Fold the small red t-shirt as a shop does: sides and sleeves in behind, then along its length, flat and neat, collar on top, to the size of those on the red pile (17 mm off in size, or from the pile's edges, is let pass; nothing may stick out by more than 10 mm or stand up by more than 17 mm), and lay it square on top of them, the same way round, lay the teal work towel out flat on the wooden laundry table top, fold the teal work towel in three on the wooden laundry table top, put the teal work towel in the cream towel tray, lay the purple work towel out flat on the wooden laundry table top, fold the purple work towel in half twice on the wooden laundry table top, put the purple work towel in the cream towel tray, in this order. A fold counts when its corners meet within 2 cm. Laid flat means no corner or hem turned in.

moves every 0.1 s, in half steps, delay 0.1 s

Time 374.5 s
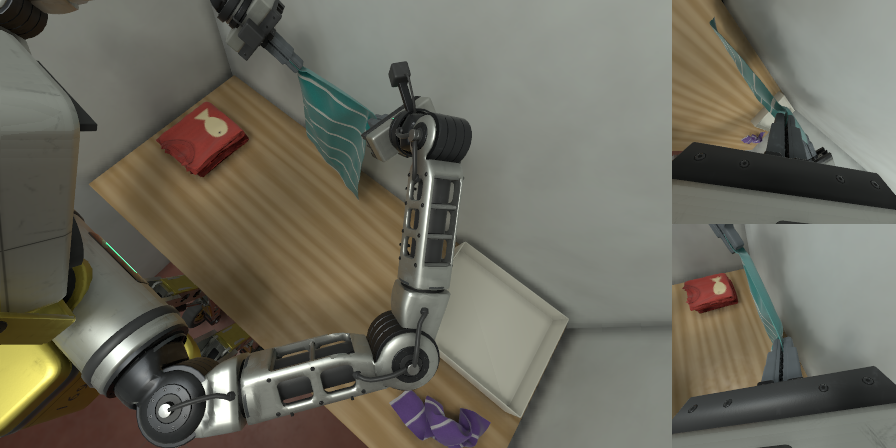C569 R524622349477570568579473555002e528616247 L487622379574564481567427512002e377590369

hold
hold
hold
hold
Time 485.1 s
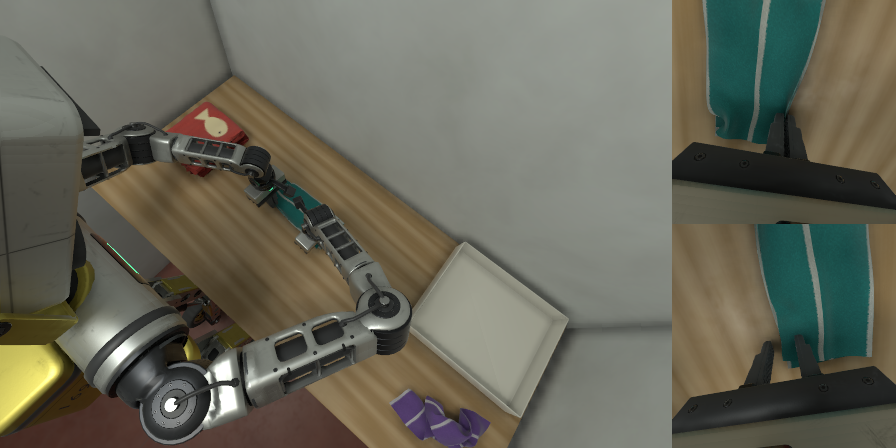C569 R495721318492599507566500575030e526630257 L465721346508599493434500425003e389668360

R504504505
R506504505500500500496
R506504505 L499506502501500503500
R506504505499500502496
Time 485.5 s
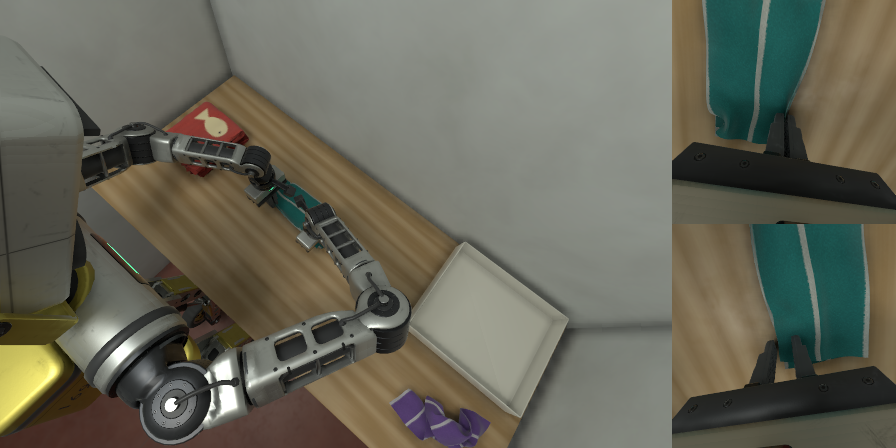C569 R496721319492599507566500575022e525630258 L465721346508599493434500424003e389668360

R506504505
R506504505497502501496
R504504505
R504504505498500499496
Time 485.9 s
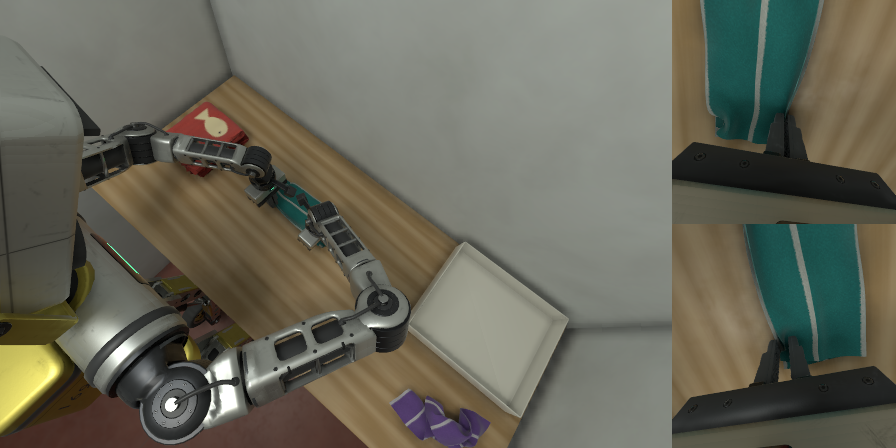C569 R497721320491599507566501575014e525630258 L465721346507599493434500425003e389668360

hold
R502504501500500500497
hold
R500504500500500500497
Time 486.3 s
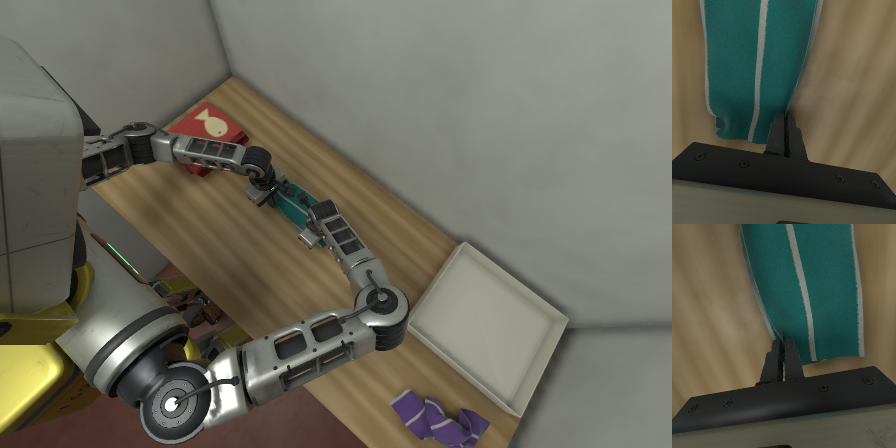C569 R498721320492599507566500575005e525630259 L465721346507599493434500425003e389668360

hold
R500506500
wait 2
R501506498499500502506
hold
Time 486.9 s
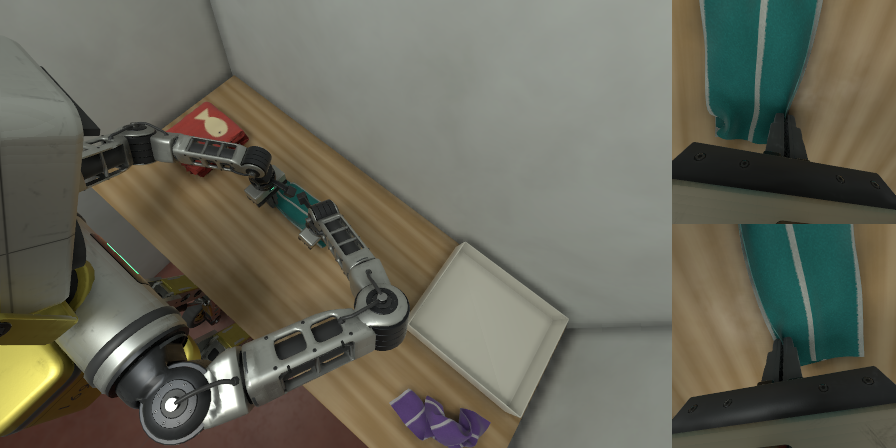C569 R498721320492599507566500575002e525630259 L465721346507599493434500425003e389668360

hold
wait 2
R500506500503500495500
R500506500511500488500
R500506500510498489510
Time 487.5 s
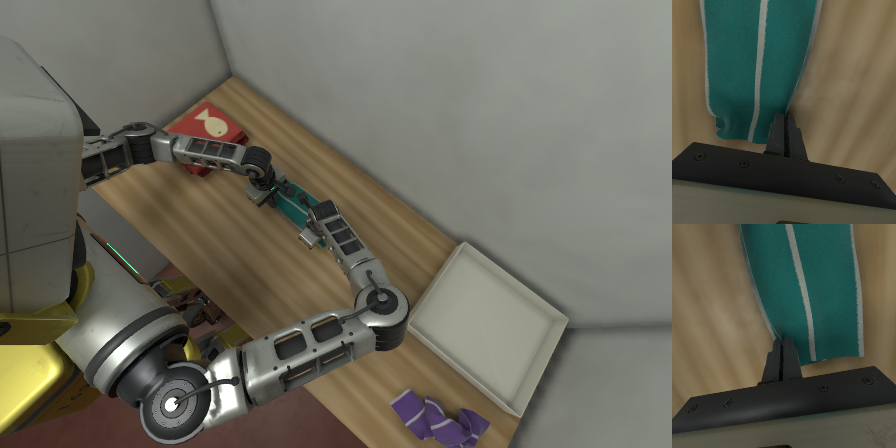C569 R498721320493599508566499575002e525630259 L465721346507599493434500425003e389668360

R502506501505496496506
R503506504500498500507
R504504505497498501500
R504504505497498501504
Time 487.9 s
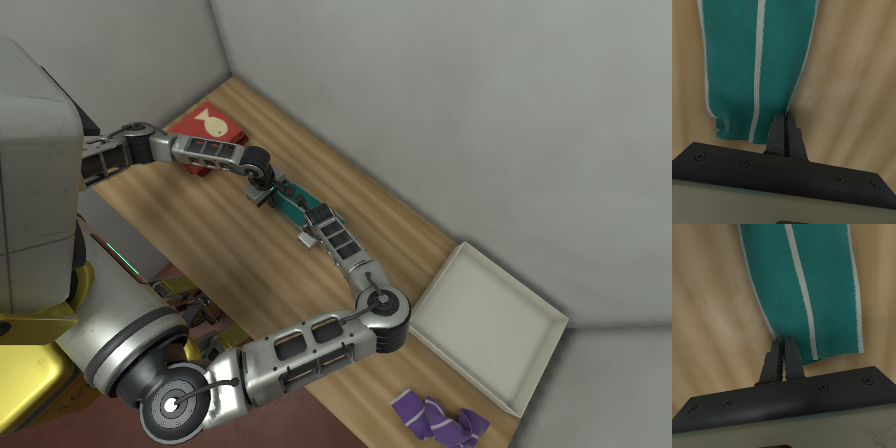C569 R498721321496599512566494575011e525630258 L465721346508599493434500425003e389668360

R503504506497500501500
R504506505497500501505
R504506505
R505506503499500502504
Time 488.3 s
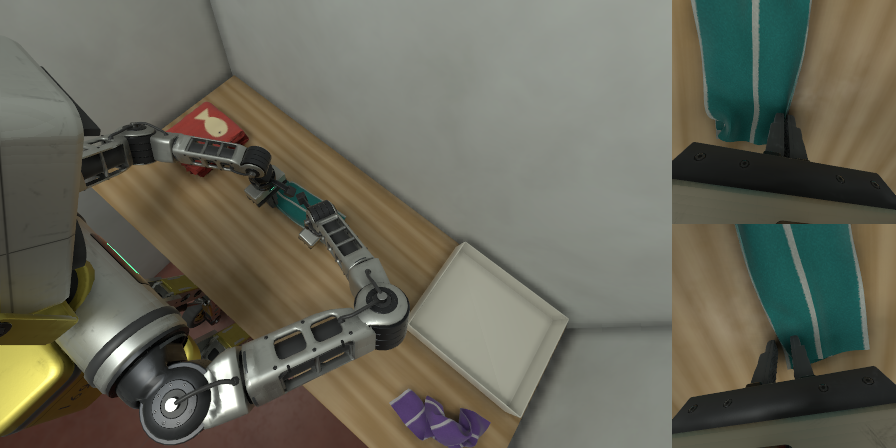C569 R499721322495599510566496575019e525630259 L465721346508599493434500425003e389668360

R504506502
R504506502
hold
hold
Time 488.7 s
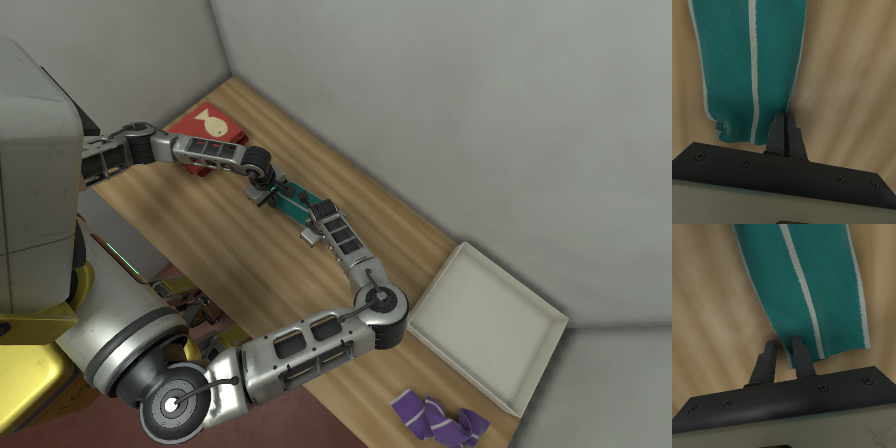C569 R499721322495599510566496575023e525630259 L465721346508599493434500425003e389668360

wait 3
R503500499
R503496499497500501503
R502494501
R501492503500500500506
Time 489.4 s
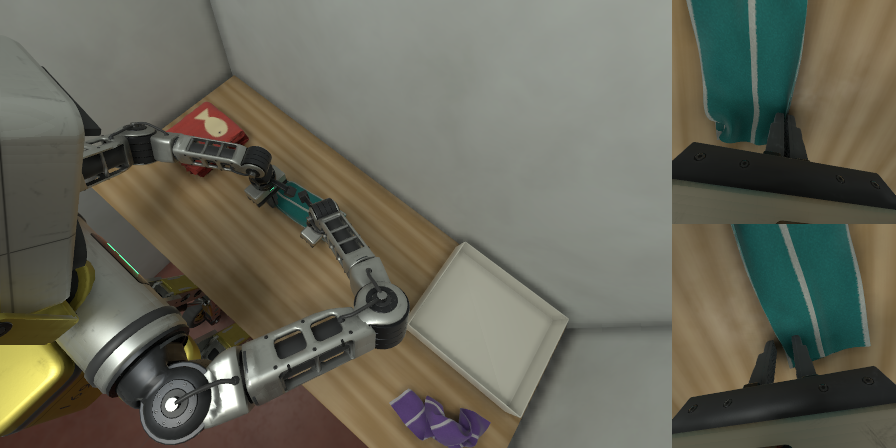C569 R500721322494599509566497575023e525630259 L465721346507599493434500425003e389668360

R503494504500494500500
R503498504500490500509
R502500505500484500500
R502500505500478500503
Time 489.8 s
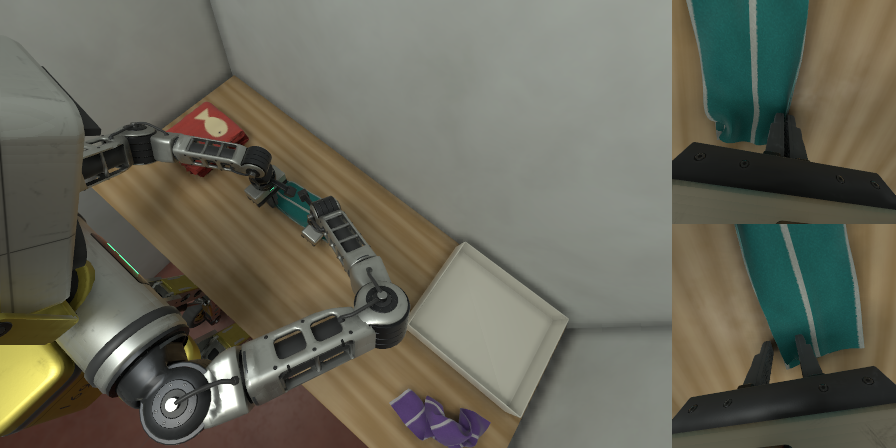C569 R500720323494599508561497579032e525629259 L465721346507599493434500425003e389668360

R502498505502478501500
R502500505502484501500
R503502504500492500500
hold
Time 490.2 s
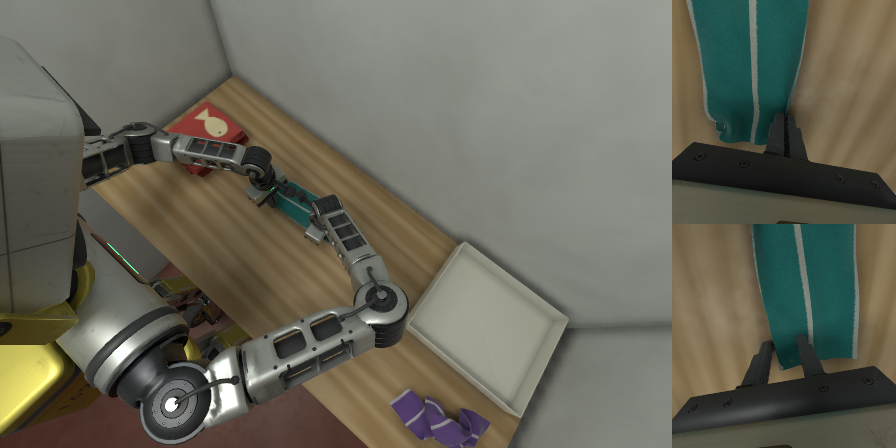C569 R500719324493599508551496586035e525630260 L465721346507599493434500425003e389668360

R500504500
R500508500
R500510500
R498512499
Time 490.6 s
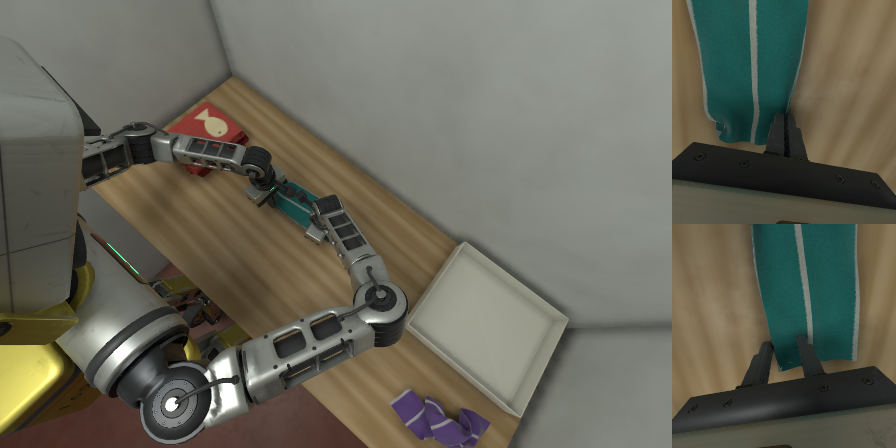C569 R500720324493599508550496587035e524630260 L465721346507600493434500425003e389668360

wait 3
R501504498497498496500
hold
R498500499
R498494499
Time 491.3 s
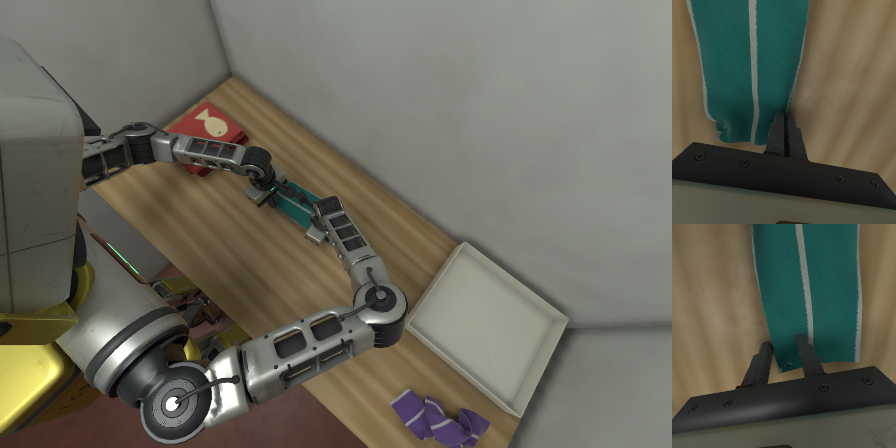C569 R500721324492599509550496587035e525631260 L465721346507600494434500425003e389668360

R496492498
R497494496499500497497
R496498495
R496498495500500496496
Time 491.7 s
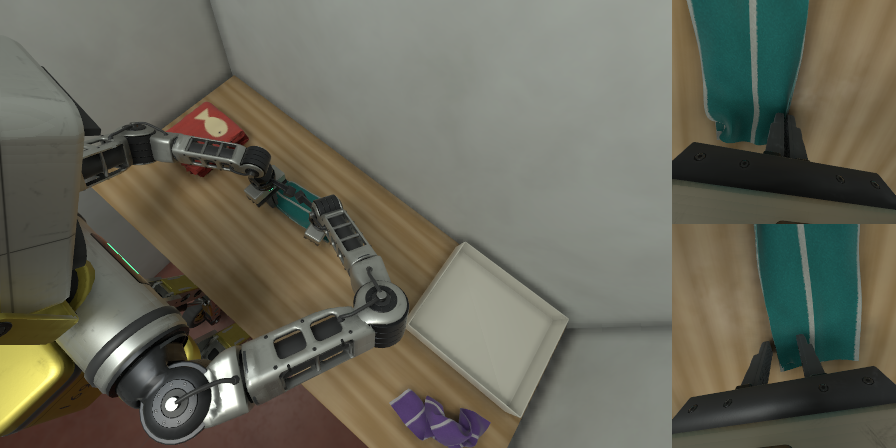C569 R500720324492599508549497587035e525630260 L465721346508599493434500425003e389668360

R494500495500500496496
R494500495500500496500
R497502496
hold
